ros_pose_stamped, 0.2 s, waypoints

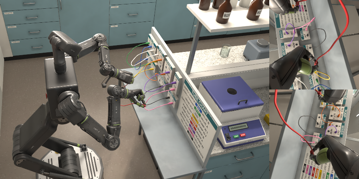R 477 -159 163, 61 -52 -60, 65 76 -1, 2, tips 15 35 124, 16 58 125, 7 45 63, -10 43 56, -22 41 51. L 474 110 135, 59 53 -61, -66 75 1, 2, tips 15 -34 124, 16 -57 126, 7 -45 63, -10 -43 56, -22 -42 51. Base. Camera 2 -1329 1373, 25 71 -66, 96 -27 7
right_pose: {position: {x: 0.4773, y: -0.1588, z: 0.1630}, orientation: {x: 0.307, y: 0.840, z: -0.158, w: 0.418}}
right_gripper: {position: 0.0016}
right_thumb: {thumb_x: 0.0152, thumb_y: 0.0350, thumb_z: 0.1241}
right_index: {index_x: 0.0158, index_y: 0.0582, index_z: 0.1253}
right_middle: {middle_x: 0.0068, middle_y: 0.0449, middle_z: 0.0626}
right_ring: {ring_x: -0.0104, ring_y: 0.0426, ring_z: 0.0560}
right_little: {little_x: -0.0218, little_y: 0.0414, little_z: 0.0509}
left_pose: {position: {x: 0.4743, y: 0.1101, z: 0.1351}, orientation: {x: -0.314, y: 0.840, z: 0.159, w: 0.413}}
left_gripper: {position: 0.0019}
left_thumb: {thumb_x: 0.0147, thumb_y: -0.0342, thumb_z: 0.1242}
left_index: {index_x: 0.0158, index_y: -0.0574, index_z: 0.1256}
left_middle: {middle_x: 0.0067, middle_y: -0.0448, middle_z: 0.0630}
left_ring: {ring_x: -0.0104, ring_y: -0.0431, ring_z: 0.0558}
left_little: {little_x: -0.0219, little_y: -0.0417, little_z: 0.0508}
base: {forward: 0.0000, left: 0.0000, turn_left: 0.000}

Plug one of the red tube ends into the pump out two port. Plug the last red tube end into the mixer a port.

right_pose: {position: {x: 0.4776, y: -0.1130, z: 0.1965}, orientation: {x: 0.264, y: 0.855, z: -0.137, w: 0.425}}
right_gripper: {position: 0.0000}
right_thumb: {thumb_x: 0.0170, thumb_y: 0.0469, thumb_z: 0.1202}
right_index: {index_x: 0.0176, index_y: 0.0457, index_z: 0.1210}
right_middle: {middle_x: 0.0068, middle_y: 0.0450, middle_z: 0.0625}
right_ring: {ring_x: -0.0106, ring_y: 0.0429, ring_z: 0.0558}
right_little: {little_x: -0.0214, little_y: 0.0413, little_z: 0.0514}
left_pose: {position: {x: 0.4741, y: 0.1072, z: 0.1591}, orientation: {x: -0.243, y: 0.864, z: 0.122, w: 0.423}}
left_gripper: {position: 0.0000}
left_thumb: {thumb_x: 0.0159, thumb_y: -0.0467, thumb_z: 0.1204}
left_index: {index_x: 0.0179, index_y: -0.0445, index_z: 0.1211}
left_middle: {middle_x: 0.0067, middle_y: -0.0443, middle_z: 0.0631}
left_ring: {ring_x: -0.0102, ring_y: -0.0425, ring_z: 0.0560}
left_little: {little_x: -0.0212, little_y: -0.0409, little_z: 0.0514}
